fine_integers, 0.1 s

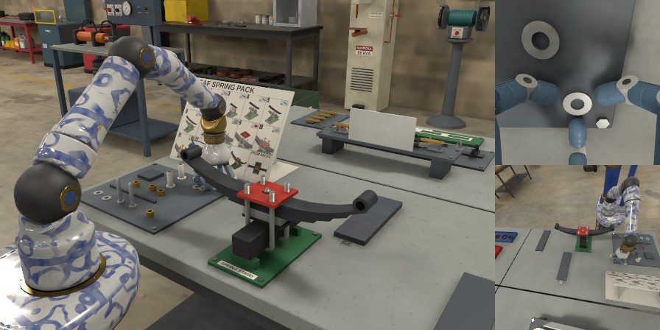R 602 80 869, 0 -1 -100, 87 -49 0, 36, tips 0 -26 132, 22 13 133, -22 13 132. Base. Camera -306 -750 1441, 73 57 -38, 61 -79 -2
60231,8034,86933,27035,15848,-148,3562,0,-2635,13249,2213,1294,13251,-2189,1298,13229,0,0,0

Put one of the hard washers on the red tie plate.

60237,8048,86905,27034,15849,-144,2513,0,-2050,13249,1817,997,13249,-1793,1001,13227,-4,2,0
